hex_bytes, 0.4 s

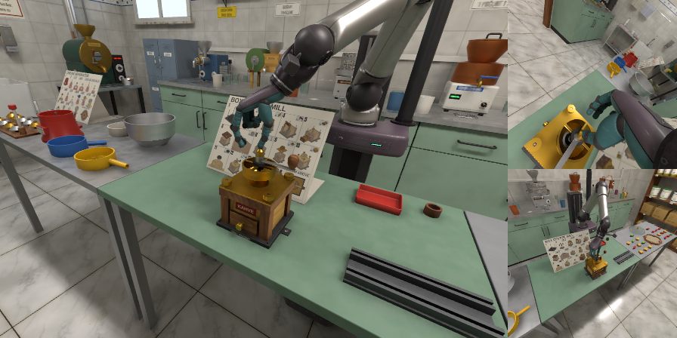R 2 190 524, -1 100 -7, -96 1 27, 29, tips 15 25 125, 24 69 126, 6 69 125, -10 41 66, -22 39 59. Base. Camera 419, 2 45 89, 100 -4 0

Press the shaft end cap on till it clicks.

80A7067A2800800800B20800800800800800800800800800800800800800800800800800800
